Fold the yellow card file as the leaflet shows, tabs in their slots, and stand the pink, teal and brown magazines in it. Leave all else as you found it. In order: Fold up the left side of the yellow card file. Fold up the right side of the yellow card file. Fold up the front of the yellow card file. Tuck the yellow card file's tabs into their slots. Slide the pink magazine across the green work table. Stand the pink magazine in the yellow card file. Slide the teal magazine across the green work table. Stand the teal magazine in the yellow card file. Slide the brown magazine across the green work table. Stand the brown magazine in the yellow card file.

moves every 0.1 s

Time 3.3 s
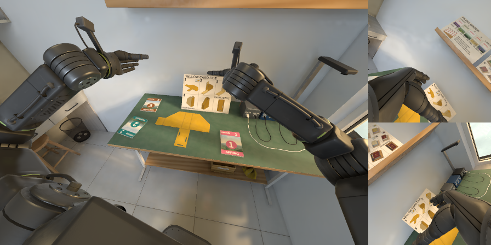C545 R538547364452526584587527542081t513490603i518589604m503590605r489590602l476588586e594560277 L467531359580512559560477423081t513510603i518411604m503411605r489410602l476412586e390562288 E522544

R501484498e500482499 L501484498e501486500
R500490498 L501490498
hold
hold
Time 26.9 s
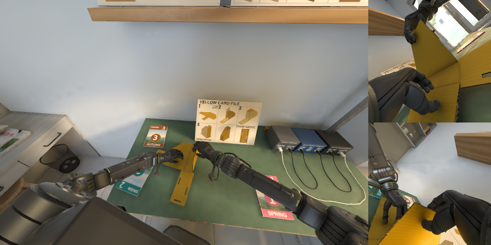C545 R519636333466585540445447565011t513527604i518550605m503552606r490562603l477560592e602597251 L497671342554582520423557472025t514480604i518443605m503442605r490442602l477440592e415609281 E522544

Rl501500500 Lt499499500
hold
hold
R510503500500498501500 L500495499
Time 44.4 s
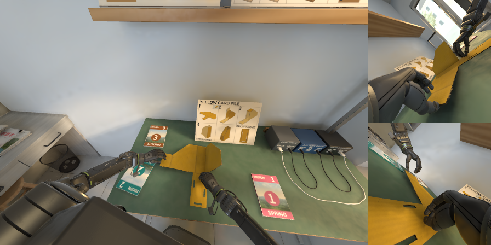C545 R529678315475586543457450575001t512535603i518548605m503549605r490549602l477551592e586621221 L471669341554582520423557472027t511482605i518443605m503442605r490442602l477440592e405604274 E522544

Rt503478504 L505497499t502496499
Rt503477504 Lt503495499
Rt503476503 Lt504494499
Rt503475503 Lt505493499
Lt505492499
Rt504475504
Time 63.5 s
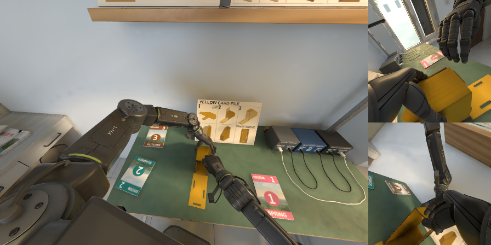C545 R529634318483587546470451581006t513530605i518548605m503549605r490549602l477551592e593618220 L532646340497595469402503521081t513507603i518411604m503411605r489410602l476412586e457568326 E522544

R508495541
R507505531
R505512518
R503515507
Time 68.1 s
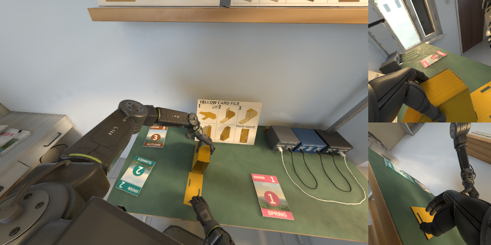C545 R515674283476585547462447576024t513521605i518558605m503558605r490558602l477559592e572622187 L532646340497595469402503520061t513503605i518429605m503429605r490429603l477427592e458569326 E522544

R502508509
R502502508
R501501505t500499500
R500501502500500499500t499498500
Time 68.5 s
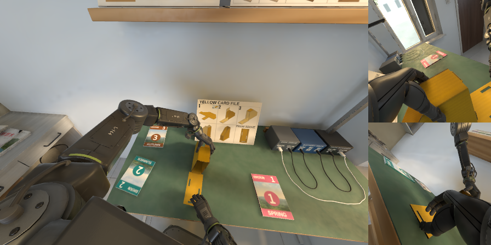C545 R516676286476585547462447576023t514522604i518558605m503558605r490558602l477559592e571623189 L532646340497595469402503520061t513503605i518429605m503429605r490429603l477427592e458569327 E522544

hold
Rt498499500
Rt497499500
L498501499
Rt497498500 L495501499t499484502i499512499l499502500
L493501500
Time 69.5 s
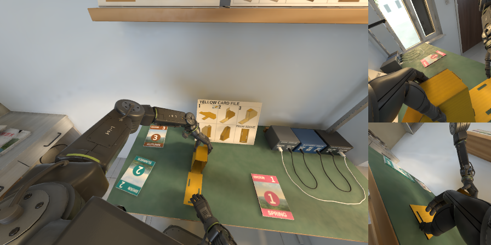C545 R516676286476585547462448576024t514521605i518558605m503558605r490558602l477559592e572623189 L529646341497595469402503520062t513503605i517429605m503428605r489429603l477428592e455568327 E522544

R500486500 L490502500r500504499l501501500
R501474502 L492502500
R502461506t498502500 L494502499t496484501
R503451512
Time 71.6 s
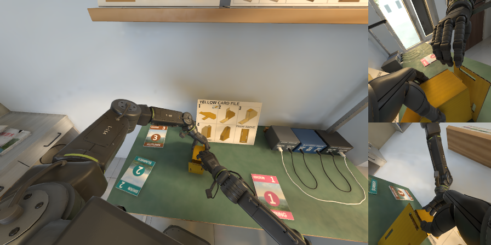C545 R524635321477585547462448576021t513524604i518558605m503558605r490558602l477559592e594615228 L526646342497595470402504520061t512502605i517429605m504428605r489429602l477429592e452568326 E522544

R502501513t498491502
R502502512
R502503509
R502503508t499490502
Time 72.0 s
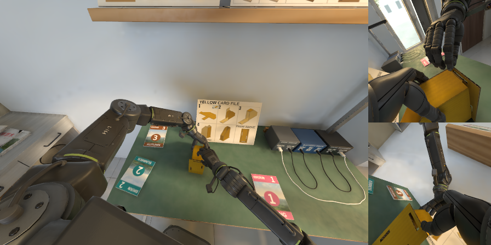C545 R525635325476585547462447576021t512525604i518558605m503558605r490558602l477559592e594614231 L525646342497595469402504520061t512502605i517429605m504428605r489429602l477429592e452568326 E522544

R501504507t499489502
R501503507t499488502
R501504506t499487501 Lt497485502l500502500
Rt499487501
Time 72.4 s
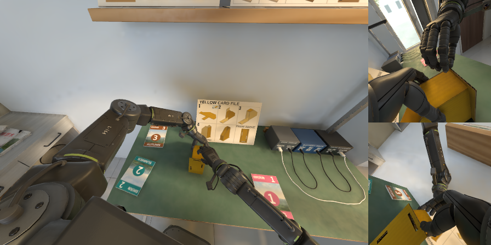C545 R525635327476585547462447576022t514523604i518558605m503558605r490558602l477559592e594614233 L525646342497595470402504520062t512503605i517429605m504428605r489429602l477429592e452568327 E522544

Rt498487501
R500505502
Rt497487501
Rt496487501 Li501512500r500504500
hold
R501502498 Lt498481502i501513499l500503501
R504496494t495488501 Li501514499
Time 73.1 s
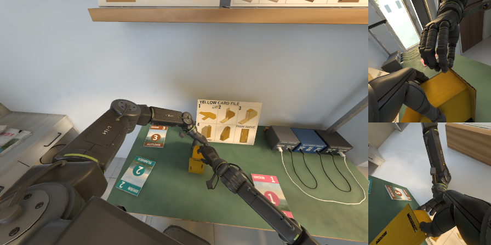C545 R525635327476585547462448576024t514521604i518558605m503558605r490558602l477559592e595613234 L525646342497595469402504520063t512504605i517428606m504428605r489428602l477428592e452568327 E522544

R514489489 Lm500505500r501505500
R529484483 L500500498500500500500l500502500
R540485479t501504500 L500499498
R546494477500501500500t503509499
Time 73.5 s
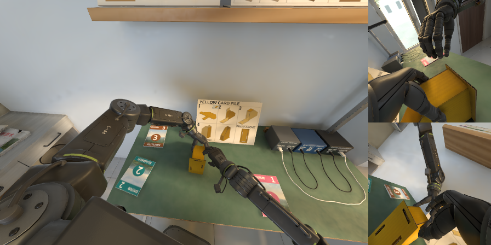C545 R533630322477585547462448576034t510511605i518558605m503558605r490558602l477559592e602609228 L525646341498595469402504520062t513503605i518429606m504428606r489428602l477428592e452568326 E522544

R543510476499502499500t503510499 L500496496502501500500t496482502m500505499l500503501
R535529475498504499500 L499491491506503499500
R528543474497505498500 L498486486511505498500
R524552473496506498500 L497484482516507496500
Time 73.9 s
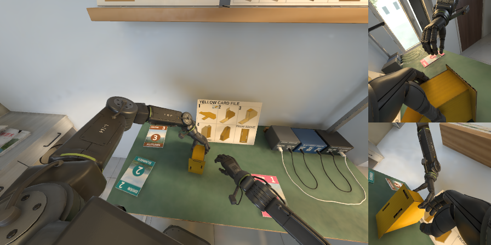C545 R546638314479586546465449579025t512520604i518558605m503558605r490558602l477559592e607606215 L525644339498597475403504523063t511505605i518429606m504428606r489428603l477428592e449565326 E522544

R518545477497505498500 L495485481519508495500t499481502m500504499r500504500l500502500
R511529485498503499500 L493487483520509494500
L491490486520510494500
L489493490520510493500t499482502i499514499l500504501
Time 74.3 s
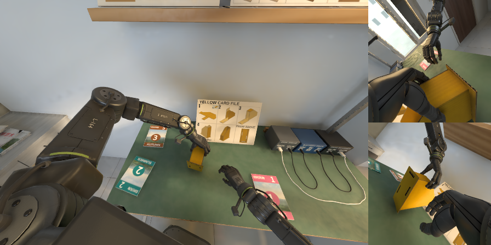C545 R551649309482588545468452581025t512521604i518558605m503558605r490558602l477559592e606609208 L523639335503600498406503533061t512503605i518429606m504428605r489428603l477427591e442556327 E522544

L487495493520510492500
L485498496520510492500
L483500499520510491500
L482503502520509491500
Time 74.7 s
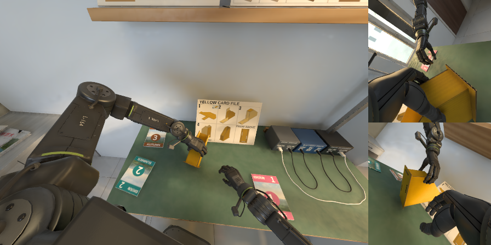C545 R551650309482588544468452582025t512521604i518558605m503558605r490558602l477559592e606608208 L519638335513597521410503544062t512503605i517429606m503428605r489428603l477428592e435552325 E522544

L480506504519509490500
L479508506519509489500
L478511508519510489500
L477513510519510488500
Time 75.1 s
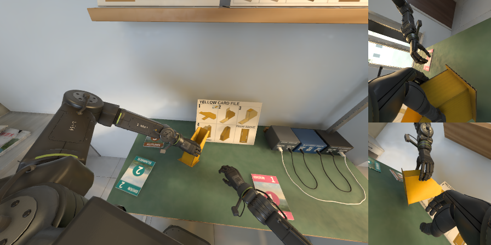C545 R551650309482588544468452582025t512521604i518558605m503558605r490558602l477559592e606608208 L513641337529587539416503555062t512503605i517429606m503428605r489428603l477428592e424558321 E522544

L476516512519509488500
L474518513519509488500
L473520514519509487500
L473522513518509486500
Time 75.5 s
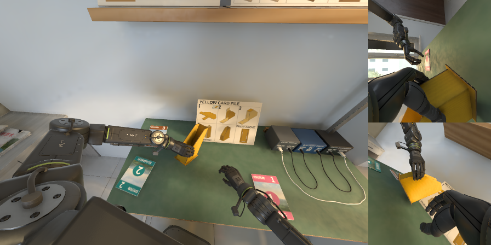C545 R551650309482588544468452582025t512521604i518558605m503558605r490558602l477559592e606608208 L506646342545573552424502564062t512503605i517429606m503428605r489428603l477428592e412576309 E522544

L473524513518509485500
L474525512518509485500
L476528511518509484500
L477530509518509484500
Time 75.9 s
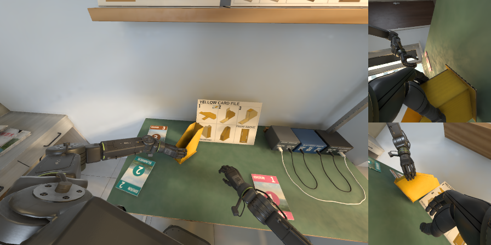C545 R551650309482588544468452582025t512521604i518558605m503558605r490558602l477559592e606608208 L499653346560556557431501572062t512503605i517429606m503428605r489428603l477428592e409591297 E522544

L480529506516507485500
L484526503513506487500t500482502r501505499l500502500
L489520501509504491500
L495514499
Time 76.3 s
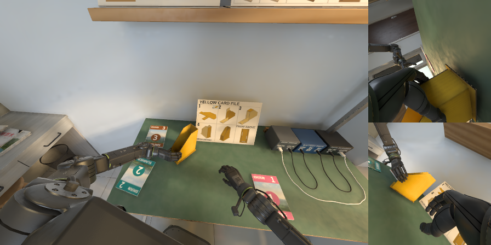C545 R551650309482588544468452582025t512521604i518558605m503558605r490558602l477559592e606608208 L492663349574533558438500579062t513503605i517429606m503428605r490429602l477428592e415602292 E522544

L498508499
L500504499l500503501
hold
hold
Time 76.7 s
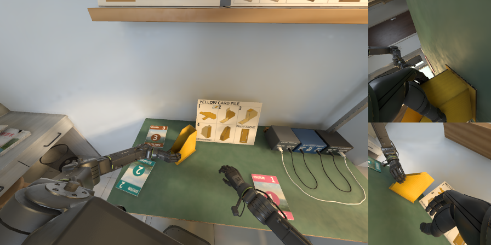C545 R551650309482588544468452582025t512521604i518558605m503558605r490558602l477559592e606609208 L492665349575530559438500579062t513503605i517429606m503428605r490429602l477429592e417604292 E522544

hold
Lt499491502i500507500m500502500r500502500l500501500
Lt500499500i501500500m500499500r500499500l500500499
Lt500501500i500499500l500499500
Li500499500m500498500r500499500l500500501
Lt500501500i500498500m500498500r500498500l500498500
Li500498500m500497500r500497500
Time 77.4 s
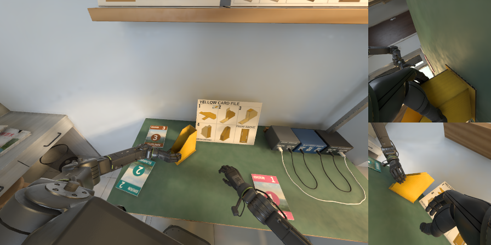C545 R551650309482588544468452582025t512521604i518558605m503558605r490558602l477559592e606609208 L492665349575531559438499579068t513507604i517426606m503426605r489427602l476426592e416604292 E522544

Lt500502499i500486499m500488500r500487500l500491496
Lt500503499i500486499m500485500r500484500l499485493
Lt500503499i500489498l499484492
Ll500491496
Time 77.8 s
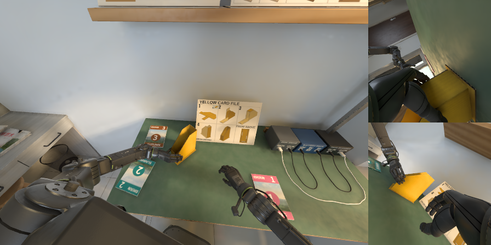C545 R551650309482588544468452582025t512521604i518558605m503558605r490558602l477559592e606609208 L492665349575531559438499579081t513509604i517413605m503413606r489413603l476418589e417604291 E522544

hold
hold
hold
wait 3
L496499495
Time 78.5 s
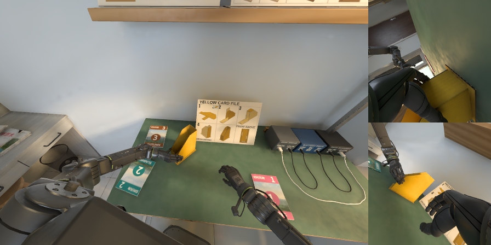C545 R551650309482588544468452582025t512521604i518558605m503558605r490558602l477559592e606609208 L492665349575531559438499579081t513510603i517414605m503410605r489410602l477412586e416604291 E522544

L489497488
L481495482500498500500
L476493478500496500500
L474492474500493500500
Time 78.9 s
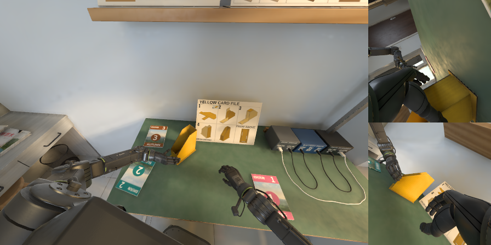C545 R551650309482588544468452582025t512521604i518558605m503558605r490558602l477559592e606608208 L487664344574531560437499578081t513510603i517414605m503410605r489410602l477412586e410601288 E522544

L472490471501488500500
L471488469501484499500
L470487468501481499500
L475489474500484500500
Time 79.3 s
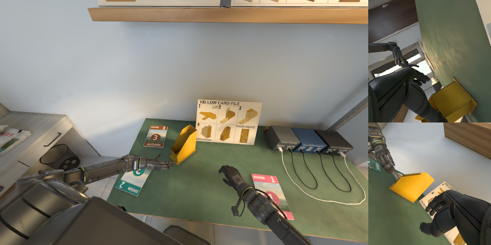C545 R551650309482588544468452582025t512521604i518558605m503558605r490558602l477559592e606608208 L477660335563531572425499566081t513510603i517414605m503410605r489410602l477412586e398595276 E522544

L484493483500490500500
hold
hold
hold
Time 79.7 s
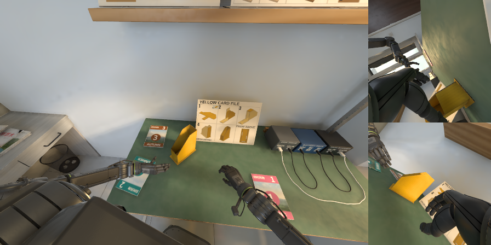C545 R551650309482588544468452582025t512521604i518558605m503558605r490558602l477559592e606609209 L472659332556531577419499559081t513510603i517414605m503410605r489410602l477412586e394592271 E522544

hold
L500499499
Rt513505500i500510501m500504501r500501500
Rt533521493i502532497m500520503r499510502l499504500
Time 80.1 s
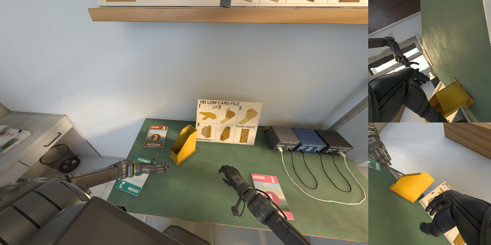C545 R551650309482588544468452582025t515521605i518560605m503558605r490558602l477559592e606609209 L472659331556531577419500559081t513510603i517414605m503410605r489410602l477412586e394592271 E522544

Rt542537481i504551485m500548497r498527501l496513499
Rt531549468i504548478m500559485r496551489l492530491
Rt503551462i503530482m501547480r497551479l491536483
Rt489535474i501511492m501523485l494528483
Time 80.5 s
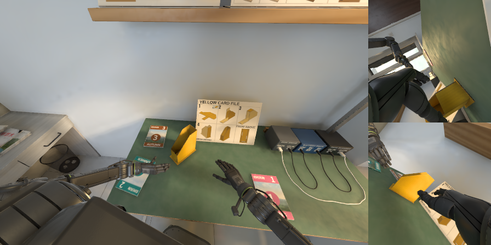C545 R551650309482588544468452582033t561570574i522614587m503618596r486606595l470587585e606609209 L472659331556531577419500559081t513510603i517414605m503410605r489410602l477412586e394592271 E522544

Rt490515489i500505495m500509492r500509493l498510493
Rt498499501i497494506m500499501r499500500l500503497
Rt499488508i492470519m499468516r501480513l500494505
Rt491477511i493441523m500426506r503439510l504466512
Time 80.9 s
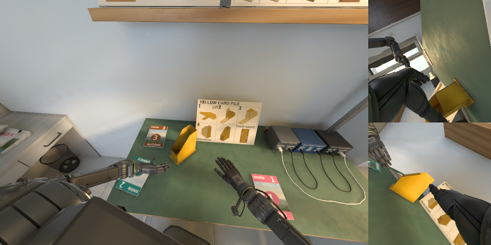C545 R551650309482588544468452582022t550584564i520615588m504624591r485616588l468599576e606609209 L472659331556531577419500559081t513510603i517414605m503410605r489410602l477412586e394592271 E522544

Rt481467507i496432513m501419476r506421480l511439496
Rt472463497i499452502m502445460r505439458l512442472
Rt479473495i500478497r503475460l504467463
Rt488484496i500495499l503492476
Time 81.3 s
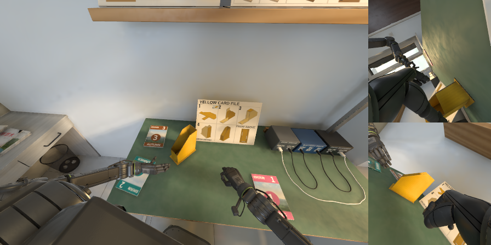C545 R551650309482588544468452582000t524544570i514545606m505537568r491533562l478532559e606609209 L472659331556531577419500559081t513510603i517414605m503410605r489410602l477412586e394592271 E522544

Rt494496498i500497499m500499495r500500494l503500494
Rt497499499i500497499m500500496l502500497
Rt498498499 B499495504
Ri500498500 B498485512
